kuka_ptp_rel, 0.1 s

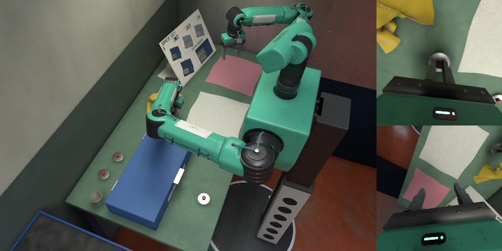R joints 84 92 -66 137 -76 102 -84, 342 -404 1180, -1 0 -100, 76 65 -1, 73. L joints 81 -8 -109 66 -91 70 -14, 566 -161 904, 0 0 -100, -100 -1 0, 16. Torso joints 744. Base. Camera 84 794 2135, 24 -57 -78, -93 -37 -1

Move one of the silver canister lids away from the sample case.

L: PTP_REL {A1 -0.52, A2 -0.28, A3 -0.33, A4 0.00, A5 -0.42, A6 -0.37, A7 0.47}
L: GRIP(9.7)
